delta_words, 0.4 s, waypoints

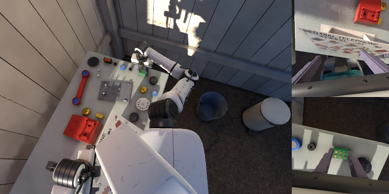R -31 1037 581, 0 100 0, 96 0 -26, 47. L -201 740 -22, 0 100 0, 3 0 100, 128. Base. Camera 1058, -1 93 36, 100 1 0

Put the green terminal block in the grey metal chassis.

R left 5 up 20 near 5 cw 3 close 11 L right 0 B500500500
